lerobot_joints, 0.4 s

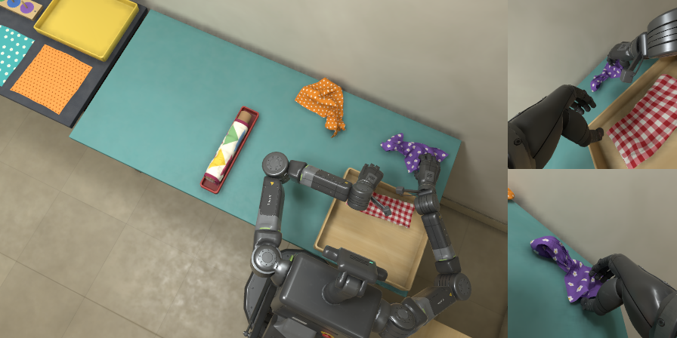R joints 61 39 -54 95 17 -48 49, 684 -181 34, 50 8 -86, 85 14 50, 46, tips 15 16 124, 21 77 125, 4 78 125, -12 77 122, -28 80 109. L joints 91 21 -70 116 46 -98 72, 493 -8 138, 13 -2 -99, -97 20 -13, 43, tips 15 -17 124, 21 -76 125, 4 -76 125, -13 -77 122, -28 -78 110. Torso joints 187. Base. Camera -42 231 1626, 25 11 -96, 43 -90 1
{"right_j1.pos": 61.0, "right_j2.pos": 39.3, "right_j3.pos": -54.1, "right_j4.pos": 94.9, "right_j5.pos": 16.8, "right_j6.pos": -47.6, "right_j7.pos": 48.8, "right_grip.pos": 48, "right_thumb_x.pos": 14.8, "right_thumb_y.pos": 16.3, "right_thumb_z.pos": 124.5, "right_index_x.pos": 21.3, "right_index_y.pos": 77.0, "right_index_z.pos": 125.2, "right_middle_x.pos": 3.7, "right_middle_y.pos": 77.8, "right_middle_z.pos": 125.2, "right_ring_x.pos": -12.4, "right_ring_y.pos": 77.5, "right_ring_z.pos": 121.6, "right_little_x.pos": -27.7, "right_little_y.pos": 79.5, "right_little_z.pos": 109.1, "left_j1.pos": 91.4, "left_j2.pos": 20.6, "left_j3.pos": -70.3, "left_j4.pos": 115.8, "left_j5.pos": 45.9, "left_j6.pos": -97.9, "left_j7.pos": 71.6, "left_grip.pos": 45, "left_thumb_x.pos": 15.0, "left_thumb_y.pos": -17.5, "left_thumb_z.pos": 124.2, "left_index_x.pos": 21.1, "left_index_y.pos": -76.0, "left_index_z.pos": 125.2, "left_middle_x.pos": 4.2, "left_middle_y.pos": -75.7, "left_middle_z.pos": 124.8, "left_ring_x.pos": -12.9, "left_ring_y.pos": -76.6, "left_ring_z.pos": 121.8, "left_little_x.pos": -27.7, "left_little_y.pos": -78.5, "left_little_z.pos": 109.6, "t1.pos": 186.5, "forward.pos": 0.0, "left.pos": 0.0, "turn_left.pos": 0.0}

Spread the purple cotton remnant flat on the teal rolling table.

{"right_j1.pos": 64.4, "right_j2.pos": 42.2, "right_j3.pos": -57.6, "right_j4.pos": 93.1, "right_j5.pos": 29.7, "right_j6.pos": -40.2, "right_j7.pos": 39.1, "right_grip.pos": 48, "right_thumb_x.pos": 14.8, "right_thumb_y.pos": 16.2, "right_thumb_z.pos": 124.5, "right_index_x.pos": 21.3, "right_index_y.pos": 76.8, "right_index_z.pos": 125.2, "right_middle_x.pos": 3.7, "right_middle_y.pos": 77.3, "right_middle_z.pos": 125.2, "right_ring_x.pos": -12.4, "right_ring_y.pos": 77.2, "right_ring_z.pos": 121.6, "right_little_x.pos": -27.8, "right_little_y.pos": 80.3, "right_little_z.pos": 109.2, "left_j1.pos": 91.4, "left_j2.pos": 20.6, "left_j3.pos": -70.3, "left_j4.pos": 115.8, "left_j5.pos": 45.9, "left_j6.pos": -97.9, "left_j7.pos": 71.6, "left_grip.pos": 45, "left_thumb_x.pos": 15.1, "left_thumb_y.pos": -17.2, "left_thumb_z.pos": 124.2, "left_index_x.pos": 21.1, "left_index_y.pos": -75.9, "left_index_z.pos": 125.2, "left_middle_x.pos": 4.2, "left_middle_y.pos": -75.7, "left_middle_z.pos": 124.8, "left_ring_x.pos": -12.9, "left_ring_y.pos": -76.6, "left_ring_z.pos": 121.8, "left_little_x.pos": -27.7, "left_little_y.pos": -78.6, "left_little_z.pos": 109.5, "t1.pos": 186.6, "forward.pos": 0.1, "left.pos": 0.0, "turn_left.pos": 0.0}
